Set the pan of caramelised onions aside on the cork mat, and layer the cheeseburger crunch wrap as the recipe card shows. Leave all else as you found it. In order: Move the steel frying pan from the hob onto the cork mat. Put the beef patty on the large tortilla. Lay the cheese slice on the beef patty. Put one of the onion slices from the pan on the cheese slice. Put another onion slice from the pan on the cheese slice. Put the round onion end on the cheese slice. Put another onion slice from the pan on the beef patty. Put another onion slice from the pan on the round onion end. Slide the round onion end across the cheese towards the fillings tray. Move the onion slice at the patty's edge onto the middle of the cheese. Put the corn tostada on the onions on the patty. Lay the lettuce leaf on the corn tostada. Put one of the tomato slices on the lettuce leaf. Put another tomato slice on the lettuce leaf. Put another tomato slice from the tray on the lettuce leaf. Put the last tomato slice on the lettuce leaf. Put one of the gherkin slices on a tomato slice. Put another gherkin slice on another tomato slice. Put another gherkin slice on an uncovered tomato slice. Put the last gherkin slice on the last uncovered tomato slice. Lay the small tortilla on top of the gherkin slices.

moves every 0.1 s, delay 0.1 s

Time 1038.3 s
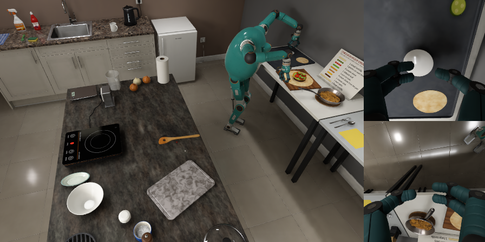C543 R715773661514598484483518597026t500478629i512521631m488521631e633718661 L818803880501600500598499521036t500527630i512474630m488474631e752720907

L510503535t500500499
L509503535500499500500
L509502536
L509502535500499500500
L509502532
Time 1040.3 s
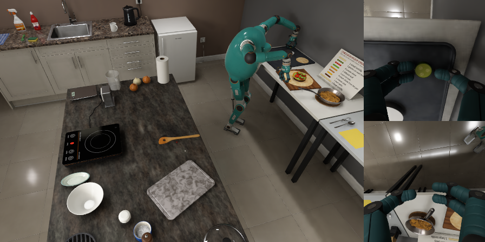C543 R715773661514598484483518597026t500478629i512521631m488521631e633718661 L827819909501600500597499524034t500526629i512475631m488475631e757734905

hold
hold
Lt500493501i500508500m500508500
Lt500496501i500504500m500504500
Lt500497499i500502499m500502499
Lt500497499i500501499m500501499
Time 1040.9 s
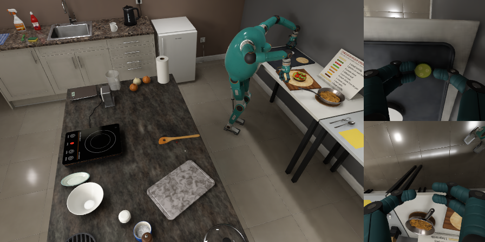C543 R715773661514598484483518597026t500478629i512521631m488521631e633718661 L828819910501600500597499524027t500523630i512479631m488479631e757734905

Lt500497499
hold
Li500502499m500502499
hold
Lt500498500
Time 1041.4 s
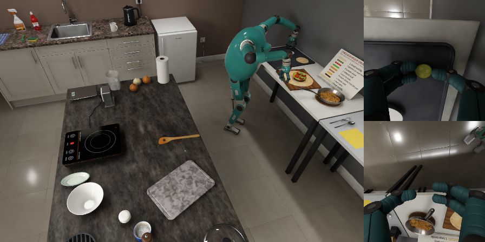C543 R715773661514598484483518597026t500478629i512521631m488521631e633718661 L827819910501600500597499524024t500521629i512480630m488480630e757734905

hold
hold
Li500502500m500502500
hold
hold
L499500499t500498499
